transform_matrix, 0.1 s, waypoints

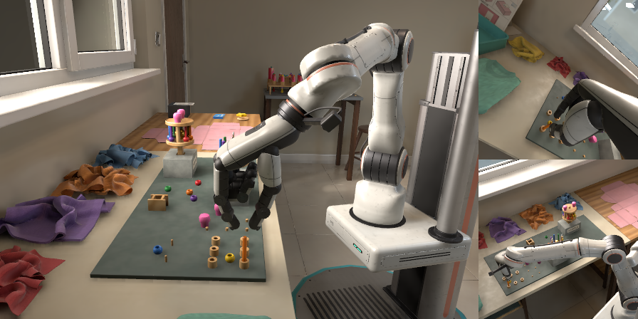R 592 356 108, 0 0 -100, 96 -27 1, 4, tips 21 48 176, 23 85 178, 8 62 105, -14 57 94, -30 56 84. Base. Camera 745 937 410, -23 -93 -30, -97 23 1
matrix: 0.270 0.963 0.005 0.592 0.963 -0.270 -0.004 0.356 -0.003 0.006 -1.000 0.108; gripper: 0.004; thumb: 0.021 0.048 0.176; index: 0.023 0.085 0.178; middle: 0.008 0.062 0.105; ring: -0.014 0.057 0.094; little: -0.030 0.056 0.084
base: 0.000 0.000 0.000

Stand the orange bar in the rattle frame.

matrix: 0.269 0.963 0.005 0.591 0.963 -0.269 -0.004 0.355 -0.002 0.005 -1.000 0.082; gripper: 0.003; index: 0.024 0.085 0.178; middle: 0.008 0.061 0.105; little: -0.030 0.055 0.084
